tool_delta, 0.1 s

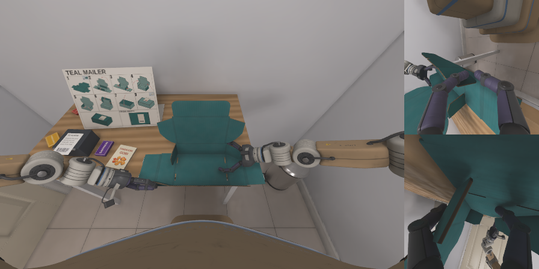R 92 546 300, -80 55 25, -12 26 -96, 92, tips 0 -55 146, 0 54 147. L -195 544 165, 75 67 0, -67 75 0, 9, tips 0 13 146, 0 -13 147. Base. Head 0 52. Camera 1435, 0 79 62, 100 0 0

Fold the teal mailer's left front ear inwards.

R510507504501502497518t500500500i500520497 L475486503500500500501t500500500i500500500 B500500500
